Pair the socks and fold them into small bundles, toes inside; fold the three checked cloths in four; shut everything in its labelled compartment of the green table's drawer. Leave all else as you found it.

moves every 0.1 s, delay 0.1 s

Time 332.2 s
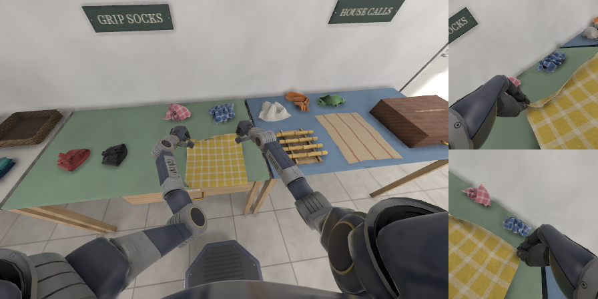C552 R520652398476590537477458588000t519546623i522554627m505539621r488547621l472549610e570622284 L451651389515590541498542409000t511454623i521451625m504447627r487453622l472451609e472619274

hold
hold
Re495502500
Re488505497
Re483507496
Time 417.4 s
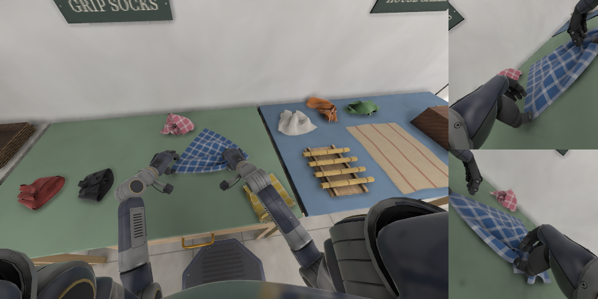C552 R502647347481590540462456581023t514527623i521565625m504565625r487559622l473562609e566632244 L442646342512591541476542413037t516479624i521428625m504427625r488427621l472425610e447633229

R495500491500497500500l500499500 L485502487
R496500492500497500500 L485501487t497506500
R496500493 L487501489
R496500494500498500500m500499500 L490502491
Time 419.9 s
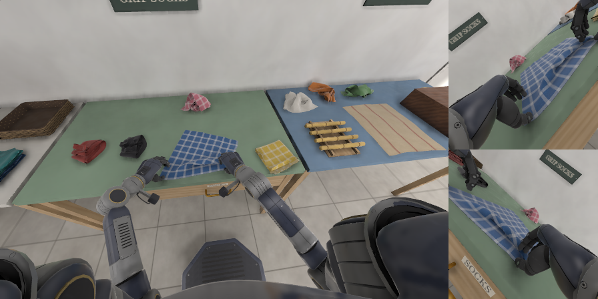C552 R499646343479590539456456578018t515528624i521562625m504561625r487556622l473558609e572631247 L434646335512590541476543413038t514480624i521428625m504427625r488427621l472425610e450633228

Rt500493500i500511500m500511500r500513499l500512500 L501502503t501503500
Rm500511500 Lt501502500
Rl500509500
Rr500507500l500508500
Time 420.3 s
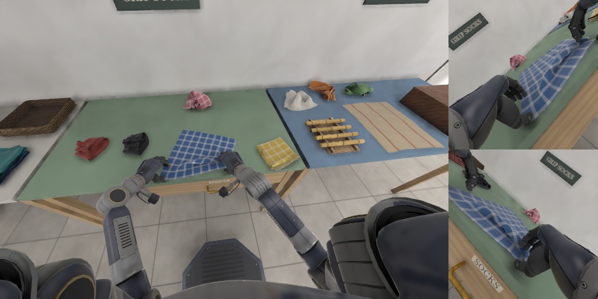C552 R499646342479590539457456579032t516524624i521571625m504571625r487568621l473569609e571631244 L433646335512591541476542413038t514481624i521428625m504427625r488427621l472425610e449633225

Rt498496501 Lt501501500
Lt501501501
Rt498495501l500501500
Rt498494501 Lt501502501
hold
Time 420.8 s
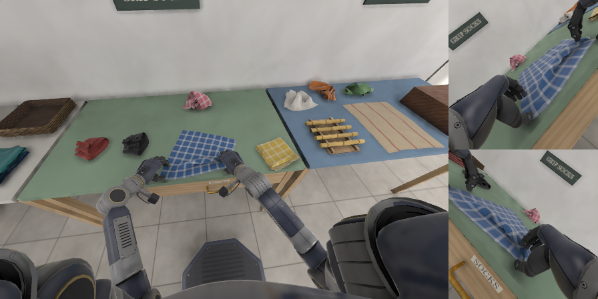C552 R499646342479590538457456579034t516524624i521573625m504572625r487573621l472575609e571631245 L433646335512591541476542413037t515479624i521428625m504427625r488427621l472425610e449633226

Rt498493501
R500498500 L500498500500500500500
R498493503499501499500t498493501 L500494501499499500500
R496490506498502499500t499494500 L500491503498498501500
R495491509497502499500t501500500 L500492505497497501500t500499500
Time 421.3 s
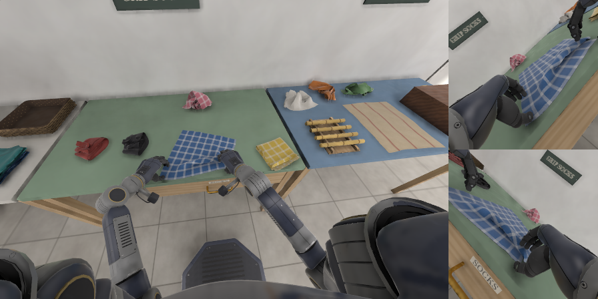C552 R499645343480590538457457579039t514518625i521573625m504572625r487573621l472575609e568632245 L433645335511591540476541412038t516480625i521428625m504427625r488427621l472425610e449633226

R495496510497502498500t501503499 L499496506497496501500
R495500511498502498500t501504500 L499500506498495501500
R497502512498501499500 L500502506498495500500
R498504510 L501503504
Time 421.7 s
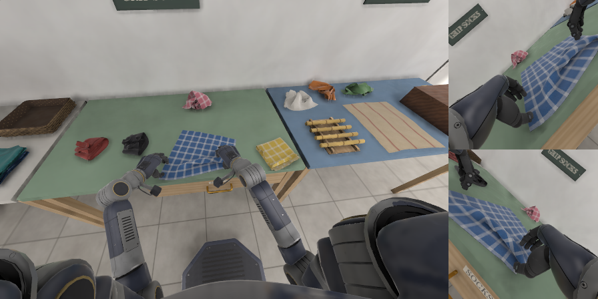C552 R497643347483592535458461582038t515519624i521573625m504572625r487573621l472575609e553634246 L433644337507593536481537409038t516480625i521428625m504427625r488427621l472425610e448633229

R499506508500501500500t500501500 L500505502
R499507505 L500507500
R500508503 L500508499
hold
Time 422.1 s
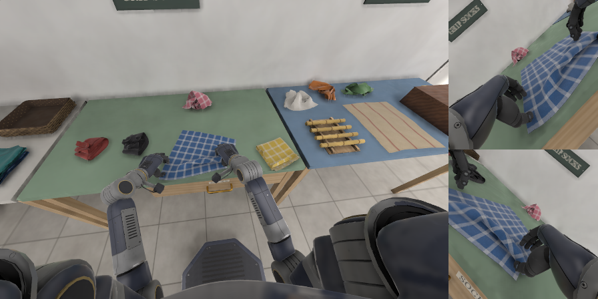C552 R496646351483593533459463583037t515521625i521573625m504572625r487573621l472575609e546634246 L433646339507593535483536408038t516480625i521428625m504427625r488427621l472425610e448634230

R500504501 Lt499500500
Rt500497500 Lt499502500
hold
R501503500t500496500 L501503500
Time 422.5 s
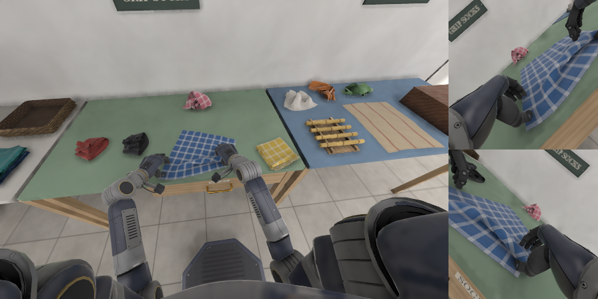C552 R495647352483593534459462583034t515524624i521573625m504572625r487573621l472575609e545634247 L433647339507593535483536408035t515477624i521428625m504427625r488427621l472425610e448634230

R504503498t500495501 L503503499t500503500
R507503495 L507503498500499500500
R512502492500501500500t499494501 L512502497501498500500t500504500
R516502490t499492501 L516502495501498500500t501505501
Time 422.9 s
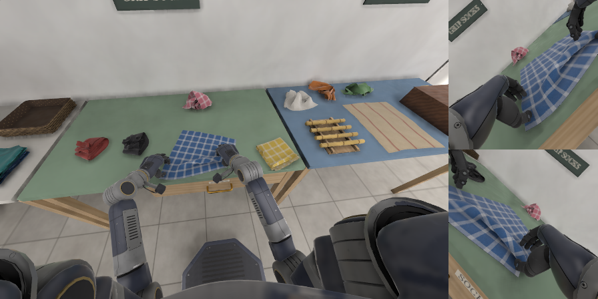C552 R497647351483593534459462583032t516525624i521573625m504572625r487573621l472575609e549634246 L434647339507593536484536408034t514476624i521428625m504427625r488427621l472425610e448633229

R518502489500501500500t499491501 L518502494501498500500
R519502489500502500500t498491501 L519502494t502506501
R519503489t498490501e537493498 L519502494500498500500t503506501
R519503489e536491497 L519502494501497500500
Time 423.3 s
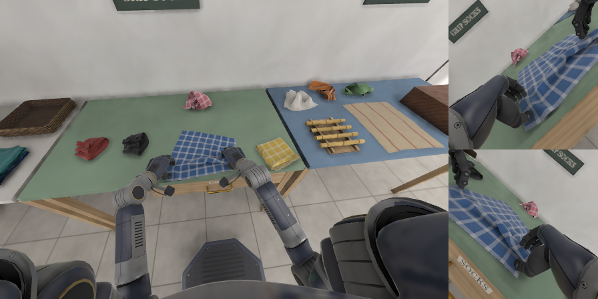C552 R504647347484592535461462584034t516524624i521573625m504572625r487573621l472575609e562633245 L440647337505593537486537408035t513477624i521428625m504427625r488427621l472425610e448632223

R520503490500501499500t498490501e532490495 L519502494t503506501
R521503491 L519502494500498499500
R520503491500501500500t497490502 L519503494500498499500
R520504492t497490501 L519503495501498500500t503506501
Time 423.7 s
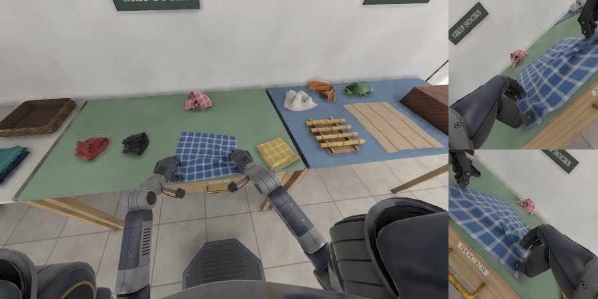C552 R512647343484592535462461584035t516522624i521573625m504572625r487573621l472575609e575629243 L448647335504592538490538408036t515478624i521428625m504427625r488427621l472425610e447631218

R517504493500501500500t497490501 L516503495501498500500
R513504495 L512503496
R508504497t497489501 L507503497
R504504498 Lt502506502
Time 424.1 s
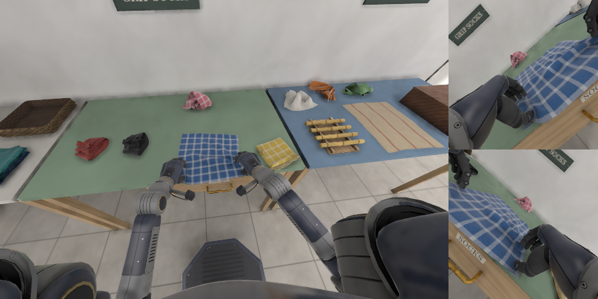C552 R518646341484592536464461584035t515522624i521573625m504572625r487573621l472575609e583625240 L454647333503592539492540408036t515479624i521428625m504427625r488427621l472425610e446630215

L502503499
hold
hold
Rt498489500 Lt502506500
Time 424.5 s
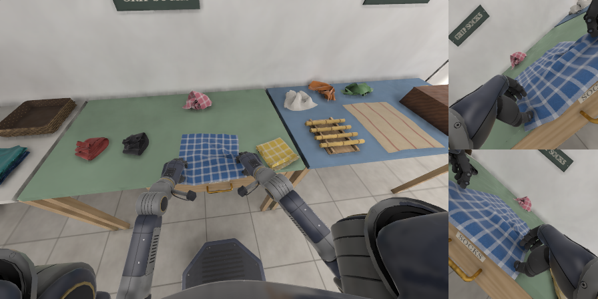C552 R519646340484592536464461584036t514521625i521573625m504572625r487573621l472575609e584625239 L455646333503592539492540408036t515479625i521428625m504427625r488427621l472425610e446630215

hold
R502504500500500500500 L501503500
R501500499502500501500t499490501 L500499499502500500500
R500496498504500501500 L500495498504499500500t502506500
R499492497506500502500 L500491496506499499500
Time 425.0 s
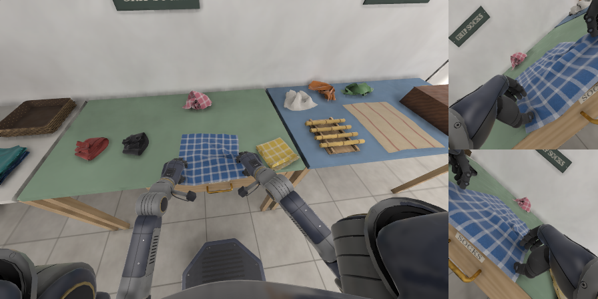C552 R519645340483591538464459584040t514517625i521573625m504572625r487573621l472575609e584625238 L455646333503591541492541409039t517482625i521428625m504427625r488427621l472425610e446630214

R499490495508500503500t500497500 L499489495508500499500t499500500
R500493491510501504500t501506500 L498493491511500499500t498496500
R501498488510501505500t502509499 L498499487512500499500t498495500
R502501483511501505500 L498502483512499499500
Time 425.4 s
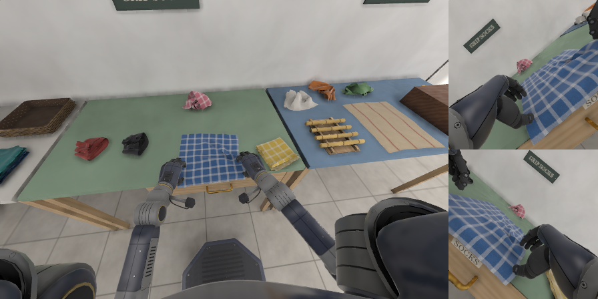C552 R519642338480585549467447578043t514515625i521573625m504572625r487573621l472575609e585623232 L454642330504585553494553415040t516482625i521428625m504427625r488427621l472425610e446627207

R502503479511501505500 L498503480512499500500
R502503479511501505500 L499503479512499500500
R502504481511501505500t500501500 L499503481512499499500
R501505486510501504500 L498505486512499499500
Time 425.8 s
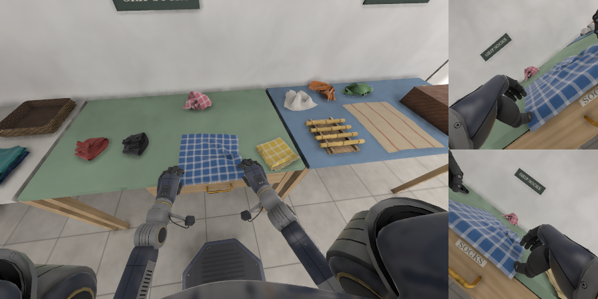C552 R519643330475573563472432568037t515520624i521573625m504572625r487573621l472575609e576619213 L454643323504574567495567426038t515480625i521428625m504427625r488427621l472425610e444619194

R501507492510501504500 L499507491512499499500
R501512496511502505500 L500512495512498499500
R502516497511502505500e464502495 L500515497512498500500
R502514499510501504500 L500514499510499500500
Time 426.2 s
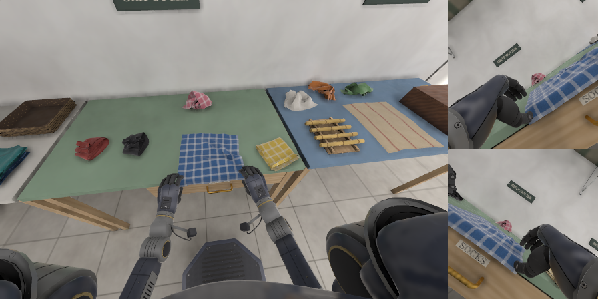C552 R520647327473560575479420557037t515521624i521573625m504572625r487573621l472575609e558617203 L453647319503560580498580440037t515480625i521428625m504427625r488427621l472425610e440616190

R501510501508501503500 L501511501508499500500
R500507507505501502500 L500507507506499500500
R500505512503500501500 L499504512503500500500
R500502513 L499502513501500500500
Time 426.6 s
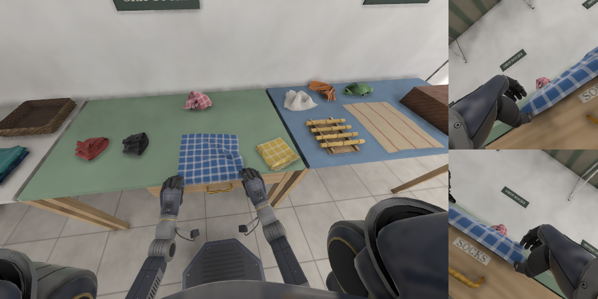C552 R520651329472551581483414548037t515521624i521573625m504572625r487573621l472575609e550619205 L453650322502551586499586449037t515480625i521428625m504427625r488427621l472425610e440619193

R500501510501500501500 L500501510501500500500
R500500505 L500500505
L500500501
hold
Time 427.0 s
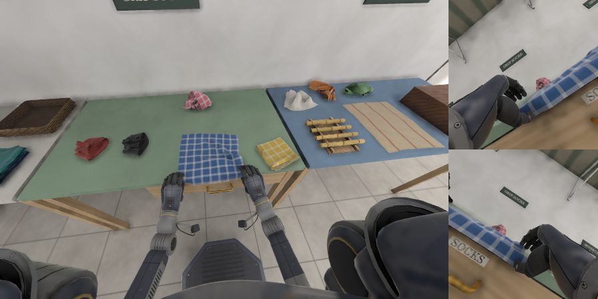C552 R520651333471550582484413547037t515521624i521573625m504572625r487573621l472575609e550622209 L453651325502550587499587450037t515480625i521428625m504427625r488427621l472425610e440621197

hold
R500500500
hold
L500500500
R500500500
hold
R500500500 L500500500
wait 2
R502501496t500495500i500505500m500505500r500505500l500505500 L500500496t500504499i500495500m500496500r500495500l500495500
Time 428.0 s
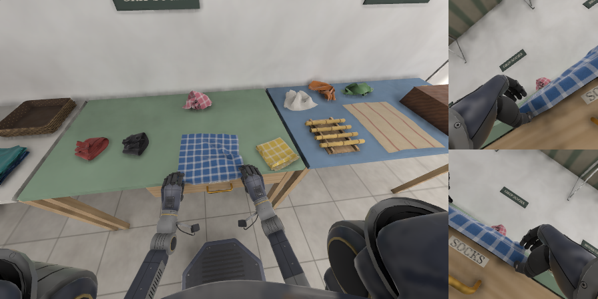C552 R520651333471550582484413547037t515521624i521573625m504572625r487573621l472575609e550622209 L453651325502550587499587450037t515480625i521428625m504427625r488427621l472425610e440622197

R503501493 L500501493
R503502493t500496500 L500502492
R503503495 L500503493
R502504496 L500504496
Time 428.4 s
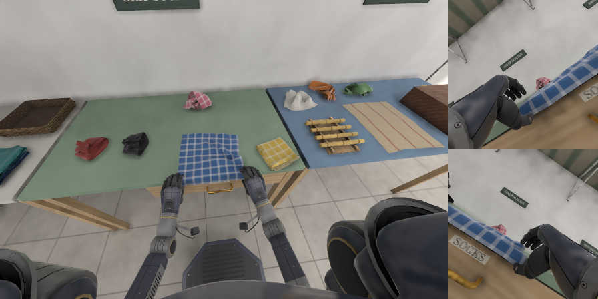C552 R521652331471550582484413547046t515517624i521577625m504577625r487578621l472580609e550621208 L453652323502550587499587450045t515483624i521423625m504423625r488422621l472420610e440620196

R501505498 L500505498
R500508499 L500507500
R500509500 L500509500
R500508501 L500508500
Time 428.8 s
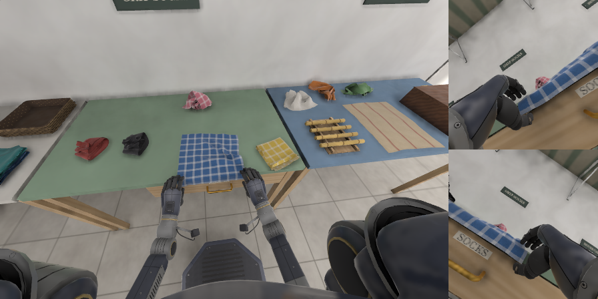C552 R521655330471550582484413547046t515516624i521578625m504577625r487578621l472580609e550621208 L453655322502550587499587450046t515483624i521423625m504423625r488422621l472420610e440620196

R500506501 L500506501
R500503502 L500503502
R500501503 L500502502
R500501504i500499500 L500501504
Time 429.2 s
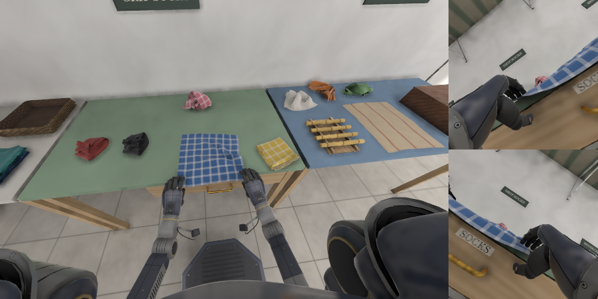C552 R521657331471549582484413547047t515516624i521578625m504578625r487578621l472580609e550622210 L453657323502550587499587450046t515483624i521422625m504422625r488422621l472420610e440621198

R499501505m500499500 L499501505
L499501504
Rm500498500
Ri501498500
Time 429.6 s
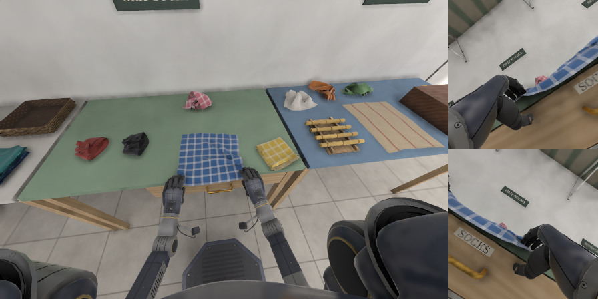C552 R521657332471549582484413547047t515516624i521578625m504578625r487578621l472580609e550623211 L453657324502550587498587450047t515483624i521422625m504422625r488422621l472420610e440622199

Li500501501
Rt500504500i500495500m500495500r500496500l500497500 L500500500t500496501i500504501m500505500r500504500l500502500
R500499501497500499500t500512500i500488500m500487500r500489500l500489500 L500499500498500500500t500488501i500512500m500512500r500512500l500510500
R500498501495500498500t500512500i500488500r500489500l500489500 L500498501495500500500i500514499m500512499
R500499501494500498500t500504500i500493500m500494500r500495500l500495500 L501498501494500500500t500496500i500505499m500506499r500506500
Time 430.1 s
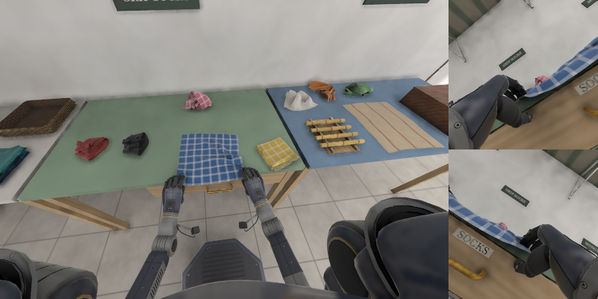C552 R521656333471551581483414548035t515523624i521573626m504573626r487571621l472573610e550623211 L453656325502551586498586449036t515477625i521426626m504426626r488430621l472426610e440622199

R500500501494500498500t501508498i499493498m500495498r500495500l500495500 L501500500493500500500t501492498i500509498m500505498r500506500l500507499
R499500501494500498500t502518494i499487496m500491497r500495500l500495500 L500500500493500500500t502482494i500515497m500508498r500505500
R499500501494500498500t503528489i499481494m501488496 L500499500494500500500t502479493i500516496m500509497r500505499
R500500500494500498500t502520492i500484496m501491497r500497499 L500499500494500500500t500492498i499511498m500505499r500502499l500502500
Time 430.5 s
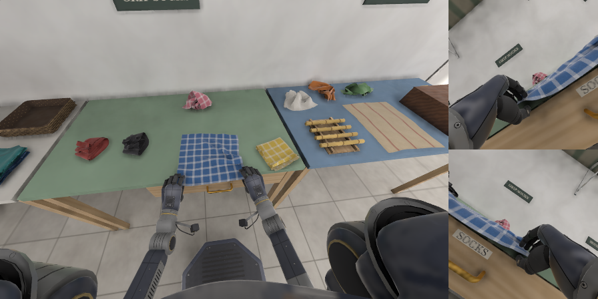C552 R520654333472558577481418554017t516536622i521568625m504569625r487564621l472566609e552622209 L453654325502558581499581442018t516465622i521432625m504432625r487436622l472435609e440621197

R500500501494500498500t500510497i500489497m500494498 L500500502494500500500t499501501i499506499m500502500r500501500
R499501503494500497500t499499502i500494499m500497500r500499500l500498500 L500500503493500500500t499506503i500503500r500499501l500502500
R499500504494501497500t498493504i499496500r500501501 L500500503493500500500t499505502i500504500m500501501l500502500
R499500504494501498500t498490504i500499501m500499501l500497500 L500499503494500500500t500501500i500505499m500502500r500501500l500503500
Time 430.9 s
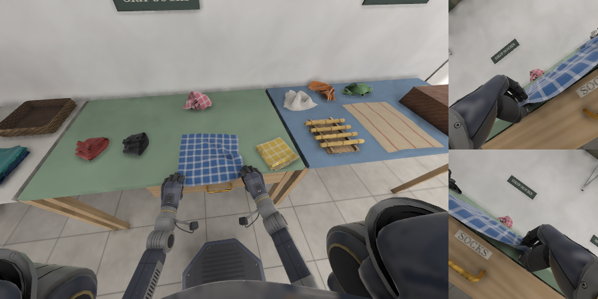C552 R520653333474564572478423560003t518545619i521562624m504564624r487562621l472564609e555621209 L453653325502565576499576435013t516463623i521436625m504435625r487437622l472437609e442621196

R499500504495500498500t498493502i500498500m500499500l500497500 L500498502495500500500t500497499i500506499m500503500
R500499501500500500500t499498501 L500498501500500500500l500502500
R500497499505500502500m500498500r500499500 L499497499506500500500t500499500i500503499
R500496498508500503500i500498500 L499496498509500500500l501501500
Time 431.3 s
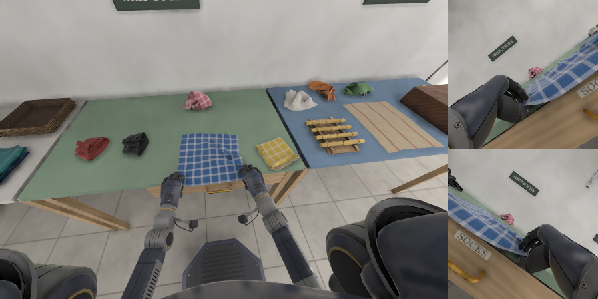C552 R520652333475566571478425563010t516537623i521561625m504562624r487563621l472561609e558621209 L453652325502567575499575433010t516464623i521440625m504438625r487438621l472440609e443620195

R500494497509500503500l501499500e483499497 L500495498510500500500t500501500
R500495497509500503500t499493502i500503501m500502501r500502500l501505500 L500495498509500500500t499507502i500495502m500499501r500498500l500494500
R500496498508500503500r500502500 L500495499508500500500t499508502
R500497499505500502500t500494501l500505500 L500497499505500500500t500505501i500496501
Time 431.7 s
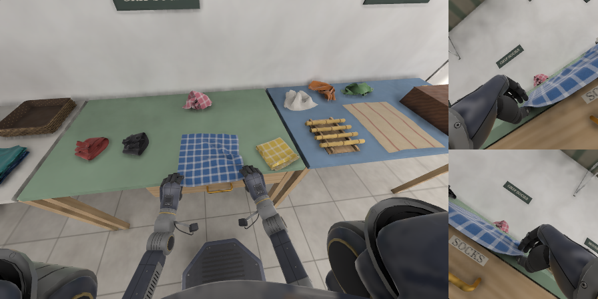C552 R520650332473556578481417552013t515533624i521561625m504562625r487563621l473563610e551620207 L453650325502556583499583444015t515468624i521439625m504437625r487437621l472437609e441620195

Lt500501500i500499500
hold
Lt500499500
Rt500505500i500496500m500496500r500496500l500495500 Lt500495500i500505500m500505500r500504500l500504500
R501500497499500500500i500495500m500495500r500495500 L500500497t500494500i500506500m500506500r500505500l500505500
R502500494498500500500t500505500i500495500m500495500r500495500l500494500 L500500493499500500500i500506500m500506500r500505500
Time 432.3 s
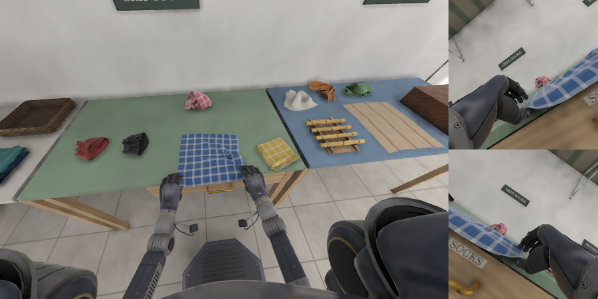C552 R520649332472553580482415550017t515531624i521562625m504563626r487563621l473565610e550621207 L452649325502553585499585447017t515469624i521438626m504438626r487437622l472435609e440620195

R502500492498500499500t500505500i500495500m500494500r500495500l500494500 L501500492498500500500t500495500i500506500m500506500r500505500l501505500
R502500493498500499500t500505500i500495500m500495500r500495500l500494500 L501501492497500500500t500495500i500506500m500506500r500505500l501505500
Rt500505500i500494500m500494500r500495500l500494500 Lt500495500i500507500m500506500r500505500
R501500499t500505500i500494500m500494500r500495500l500494500 Lt500495500i500507499m500506499r500505500l500504500
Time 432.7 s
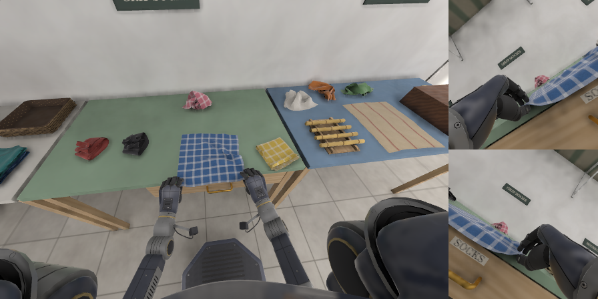C552 R521649330473556578482417553003t515537625i521556626m504555626r487556622l472557610e551619205 L453649322502556583499583444002t515463625i521445626m504446626r487444622l473442609e440618193

Rt500505500i500494499m500494500r500495500l500494500 L500500500t500494500i500506498m500506499r500505500l500504500
Rt500507499i500493498m500494499r500495500 Lt500492499r500505500l500504500
Rt500508499r500495500 Lt501491497i499506498r500505500l500506500
Rt501514495i499490497m500496498 Lt502476491i498512495m501507496
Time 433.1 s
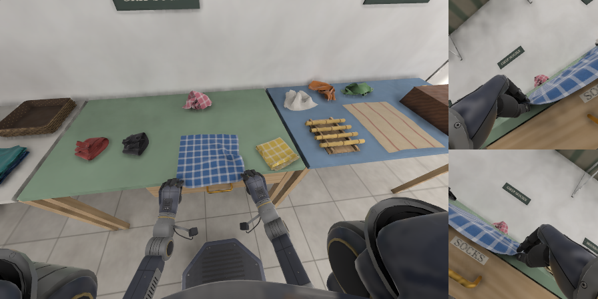C552 R521649329473556578482417553000t515539626i522552626m504549626r487550622l472550610e551619205 L453649321502556583499583444000t515462626i521450625m503451626r487450622l473447609e440618193

Rt502527488i498484493m501493495 Lt504465484i498518492m502510495
Rt504536481i497478490m501490494 Lt505462481i498520490m502511494
hold
Ri494483491
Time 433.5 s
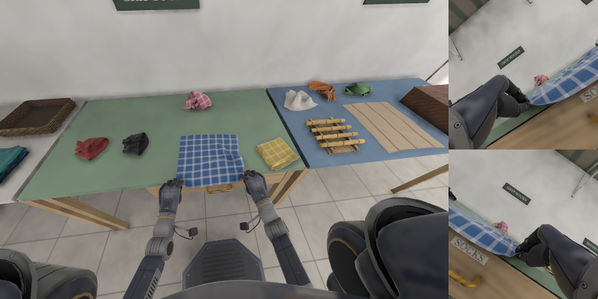C552 R521649329473556578482417553000t515542625i524549625m504548625r487547622l472549610e551619205 L453649321502556583499583444000t515460625i520451625m507450627r487453622l472451609e440618193

Rt505533483i497481491
Rt505533483
Lt504465482
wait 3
R500499500 L500499500
R500494500e500494500 L500494500e498494500
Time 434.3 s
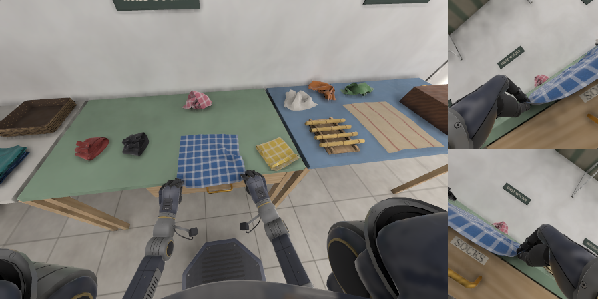C552 R521649329473556578482417553000t514543624i521550626m502548625r487547622l472549610e551619205 L453650321502556583499583444000t516460625i522451625m508450627r487453622l472451609e440618193

R500486499e500486500 L500486499e498486500
R500479499e500480499 L500479499e499480499
R500474499e501479499 L500474500e500479499
R500475500e501479499 L500475500e500479499
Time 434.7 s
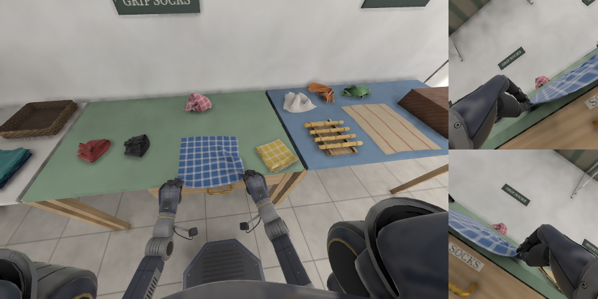C552 R521648329473556578482417553000t514543624i521550626m502548625r487547622l472549610e551618204 L453649321502556583499583444000t516460625i522451625m508450627r487453622l472451609e440618192

R500479500e500480500 L500479500e500480500
R500481500e500480501 L500481500e500480500
R500481499e500480500 L500481500e500480500
R500482499e499480501 L500482499e500480501
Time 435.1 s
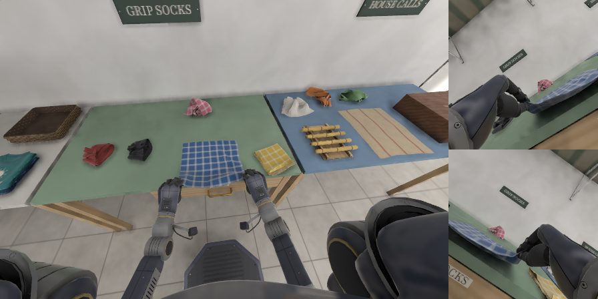C552 R521647329473556578482417553000t514543624i521550626m502548625r487547622l472549610e552618204 L453648321502556583499583444000t516460625i522451625m508450627r487453622l472451609e440618192

R500488500e498482502 L500487499e500482502
R500495500e499491502
Re500499500
hold
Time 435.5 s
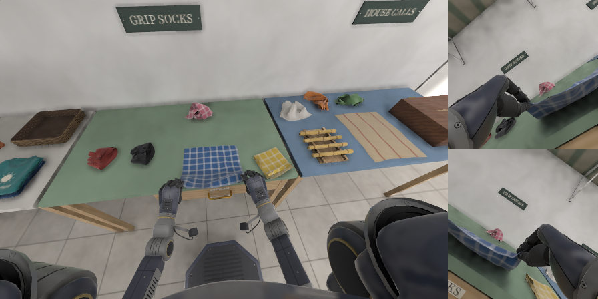C552 R521650329473556578482417553000t514543624i521550626m502548625r487547622l472549610e551619205 L452650321502556583499583444000t516460625i522451625m508450627r487453622l472451609e440618193

hold
hold
hold
hold
Re513500502
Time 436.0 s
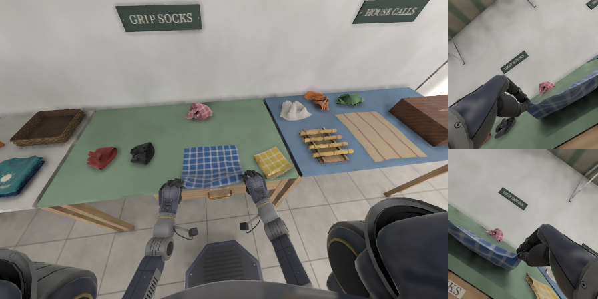C552 R521649329473556578482417553000t514543624i521550626m502548625r487547622l472549610e551619205 L452649321502556583499583444000t516460625i522451625m508450627r487453622l472451609e440618193

Re523500504
Re525500505
Re523500505
Re522500506
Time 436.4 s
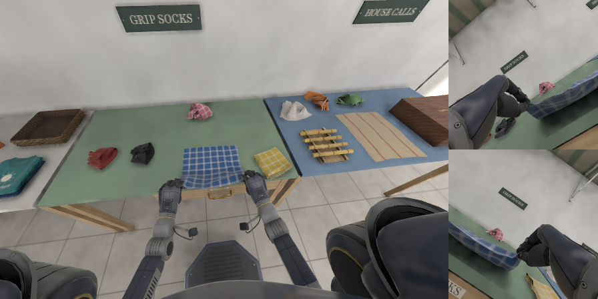C552 R521649329472556578482417553000t514543624i521550626m502548625r487547622l472549610e559619206 L452650321502556583499583444000t516460625i522451625m508450627r487453622l472451609e439618193

Re522500507
Re522499508
Re521499508
Re521499509
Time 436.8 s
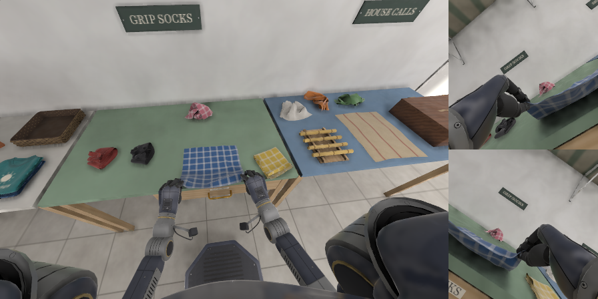C552 R521649329472556578482417553000t514543624i521550626m502548625r487547622l472549610e569619209 L452650321502556583499583444000t516460625i522451625m508450627r487453622l472451609e440618193

Re521498510
Re521497512
Re522497513
Re522497515
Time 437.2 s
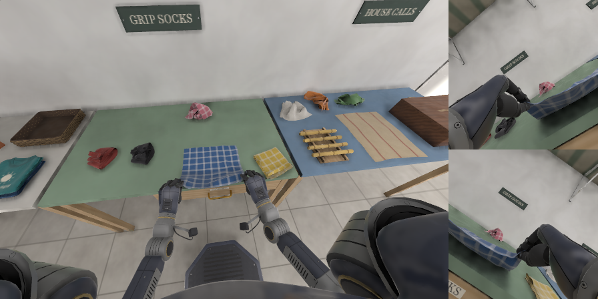C552 R521649329472556578482417553000t514543624i521550626m502548625r487547622l472549610e578618214 L452650321502556583499583444000t516460625i522451625m508450627r487453622l472451609e439618193

R501496501499500500500e516497511 L500496502499501500500
R501490504497500499500e505498502 L500490505497501500500
R501483508495500499500e494501494 L501482508495501499500
R502476511493500500500 L501476510493502498500
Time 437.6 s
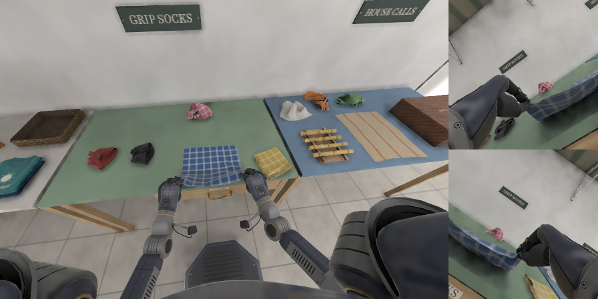C552 R521647331473559576481419555000t514543624i521550626m502548625r487547622l472549610e585617218 L453647323503559581498581441000t516459625i522451625m508450627r487453622l472451609e439618193

R502472512491500500500 L500472512492503498500
R501470512491500499500 L501470513491503498500
R501469511491499499500e444514491 L501469512491503498500
R501469510491499499500 L500470510491502499500
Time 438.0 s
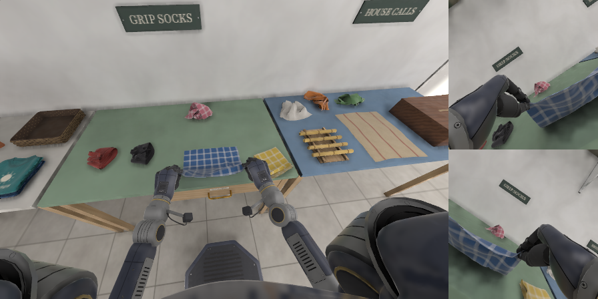C552 R522635336473568568480427565000t514544624i521550626m502548625r487547622l472549610e571620212 L453635328508568573498573432000t516459625i522450625m508450627r487453622l472451609e439620196

R503470509491499499500 L502470509491503499500
R504470508490499499500 L502469508491503498500
R504470507490500499500 L503469506491503498500
R504469506490500500500 L502469505490501498500
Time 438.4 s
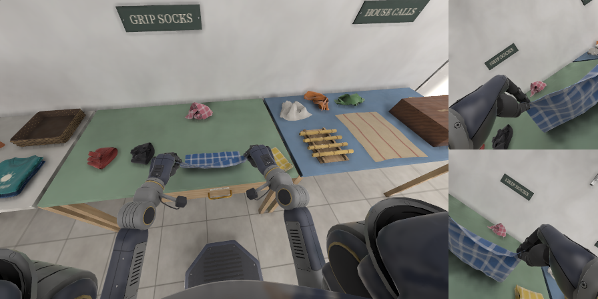C552 R523622339473577558478437575000t514544624i521550626m502548625r487547622l472549610e553627218 L454622332513577562496563422000t516459625i522450625m508450627r487453622l472451609e441627206

R503468505489499500500 L502468505490501498500
R503468505489499500500 L502468505489501498500
R503469504489499500500 L503468504489501497500
R503469504489499500500 L503468503489501497500
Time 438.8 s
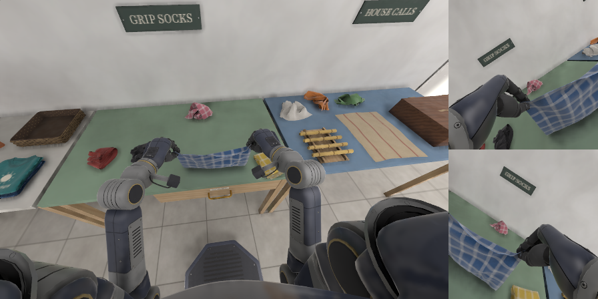C552 R524608342473585545478449583000t514544624i521550626m502548625r487547622l472549610e550634241 L455608334516585550497551414000t516459625i522450626m508449627r487453622l472451609e445634229

R504468503489499500500 L503468502489501498500
R503468502489499499500 L503469502490501498500
R503471501490499499500 L502471501491501498500
R502476499492499500500 L502476499492501499500
